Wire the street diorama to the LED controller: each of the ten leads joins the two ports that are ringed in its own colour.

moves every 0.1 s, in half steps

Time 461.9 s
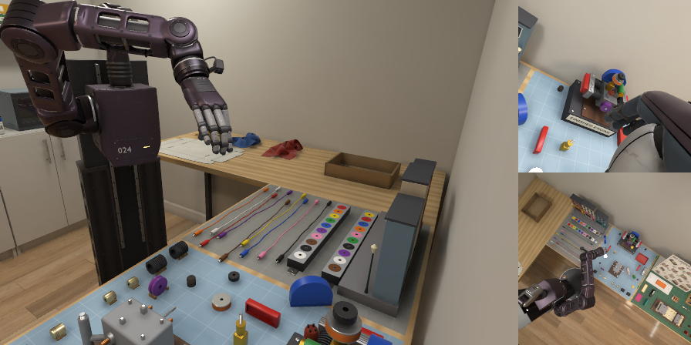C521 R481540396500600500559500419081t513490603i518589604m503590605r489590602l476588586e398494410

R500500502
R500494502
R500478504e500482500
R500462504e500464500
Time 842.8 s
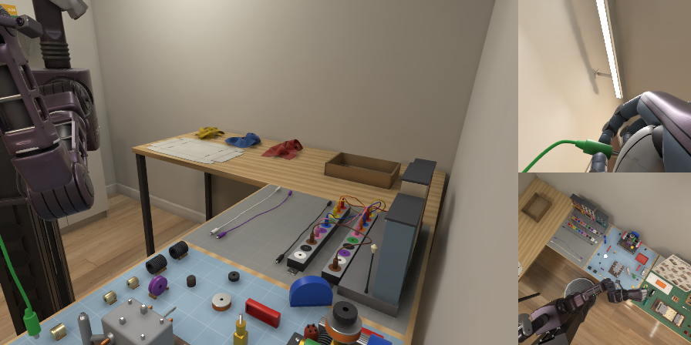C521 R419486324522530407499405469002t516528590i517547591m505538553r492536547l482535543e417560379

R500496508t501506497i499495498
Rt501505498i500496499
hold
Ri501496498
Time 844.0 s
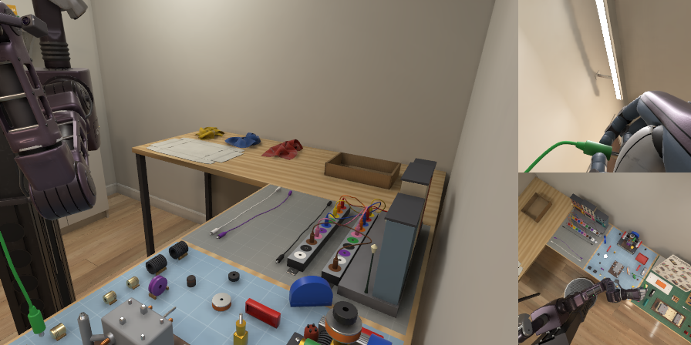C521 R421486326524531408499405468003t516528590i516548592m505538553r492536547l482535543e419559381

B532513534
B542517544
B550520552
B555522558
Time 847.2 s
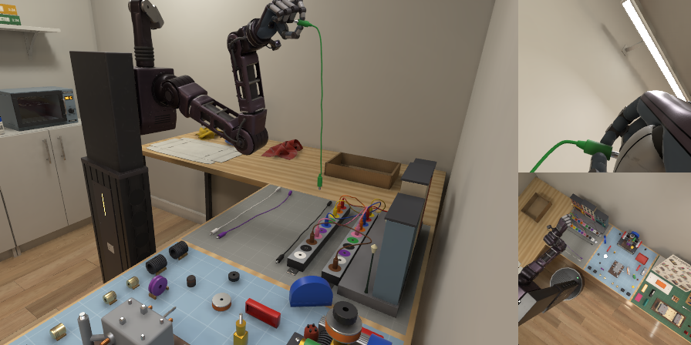C521 R524485437564530430514405472003t516528590i515548591m505538553r492536547l481535543e495560484

hold
hold
hold
hold
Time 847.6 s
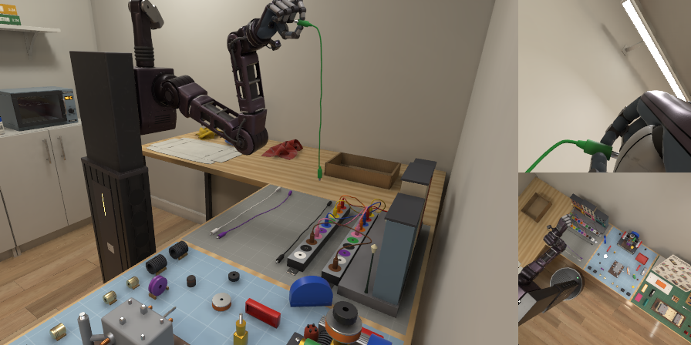C521 R524485437564530430514405472003t516528590i515548591m505538553r492536547l481535543e495560484

hold
hold
hold
hold
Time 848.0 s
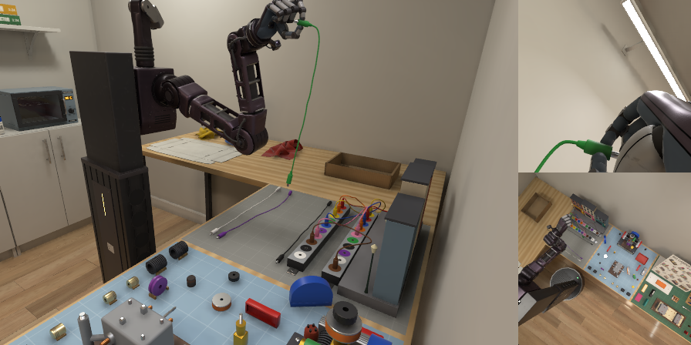C521 R524485437564530430514405472003t516528590i515548591m505538553r492536547l481535543e495560484

hold
hold
hold
hold
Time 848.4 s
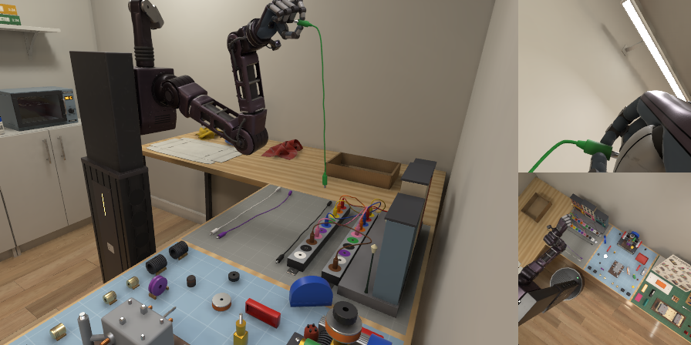C521 R524485437564530430514405472003t516528590i515548591m505538553r492536547l481535543e495560484

hold
hold
hold
hold
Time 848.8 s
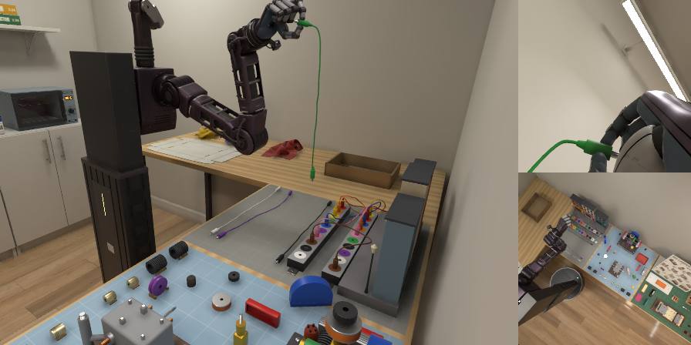C521 R524485437564530430514405472003t516528590i515548591m505538553r492536547l481535543e495560484

hold
hold
hold
hold
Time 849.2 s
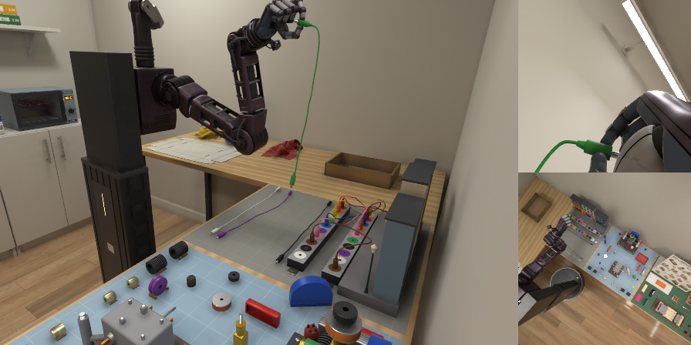C521 R524485437564530430514405472003t516528590i515548591m505538553r492536547l481535543e495560484

hold
hold
hold
hold
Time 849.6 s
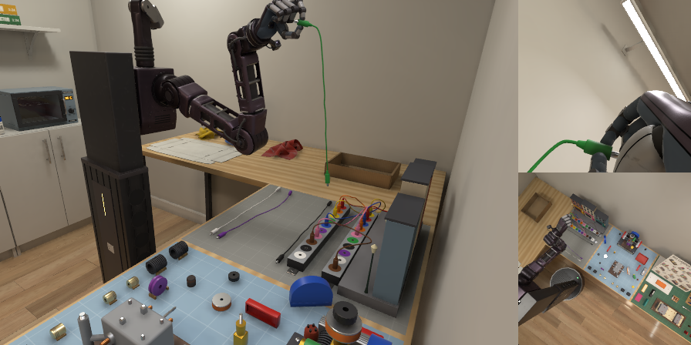C521 R524485437564530430514405472003t516528590i515548591m505538553r492536547l481535543e495560484

hold
hold
hold
hold
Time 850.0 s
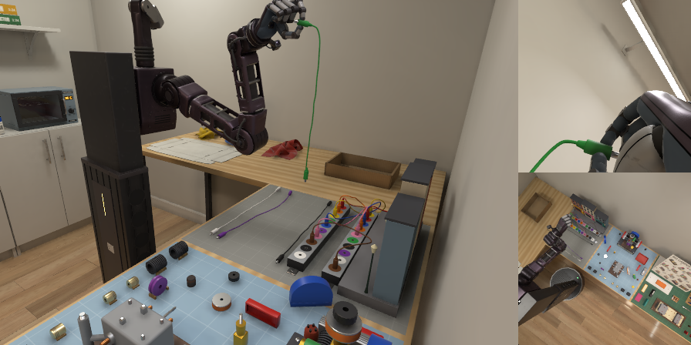C521 R524485437564530430514405472003t516528590i515548591m505538553r492536547l481535543e495560484

R500500506
R503502520500494500500
R507506538500486498500
R514512566498476496500
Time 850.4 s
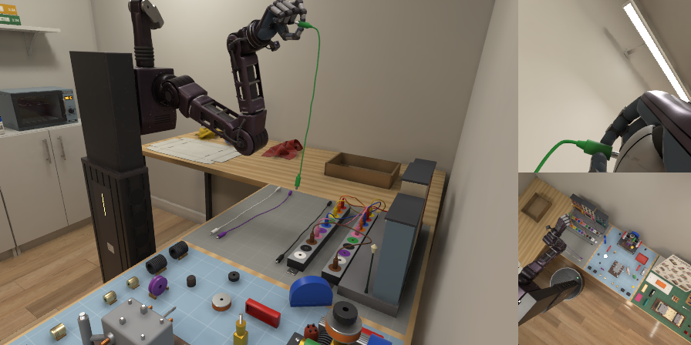C521 R525486441568530433515405473003t516528590i515548591m505538553r492536547l481535543e495561485

R519516591498468496500
R523518601498466496500t500506497i501495498
R523520603498464498500t500507497i501494498
R525522605498462498500t500508497i501493497l501501500e491532518
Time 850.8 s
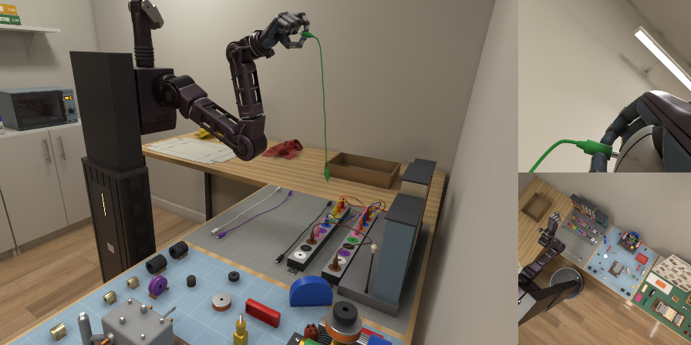C521 R530490461583527450518404478002t516528590i515548591m505538553r492536547l481535543e495567489

R527522603500462496500t500508496i501492496e491532518
R529524599502462496500t501509496i502491495
R533528595502462498500t501510495i502490495
R537532591502460500500
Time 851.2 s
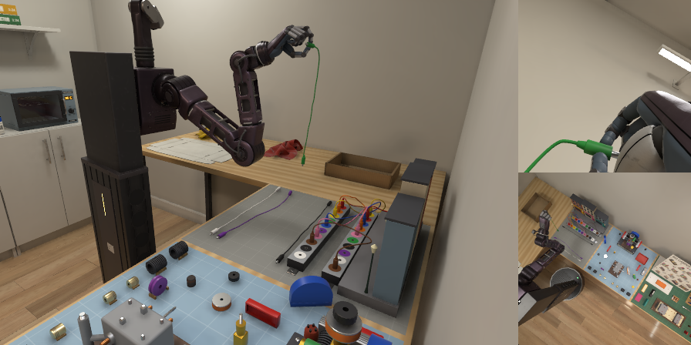C521 R536495480592525472521404483002t516528590i516547592m505538553r492536547l482535543e493573494

R541534585502460502500
R545538581504462502500
R550542576506462504500i502492495
R552544574506462504500t501508496i502493496
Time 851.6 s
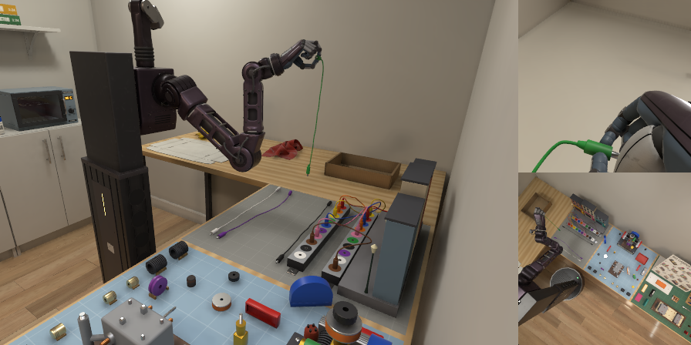C521 R547504500596528503528405487002t516528590i516547592m505538553r492536547l482535543e491580500

R550544570504464506500t501507497i501493496
R548546568504466506500t500506497i499494497
R546550563506466508500t500505498i499495498
R536556551508472512500t501507497i501494497
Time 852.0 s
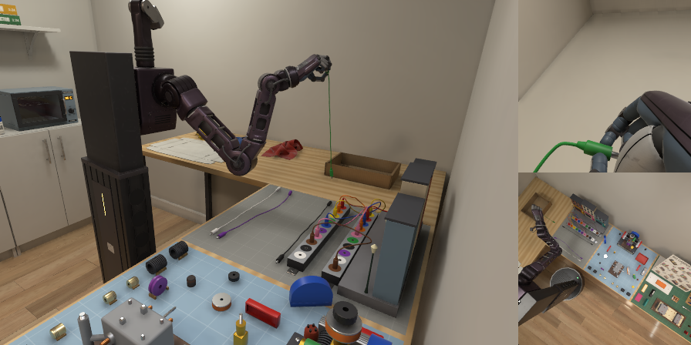C521 R558514515591532528535407492002t515528590i515547592m505538553r492536547l482535543e488585503

R527560537508478514500t501506498i501495498
R511560518505488516500t501505498i501496498
R498558500505496518500
R486558488507502518500
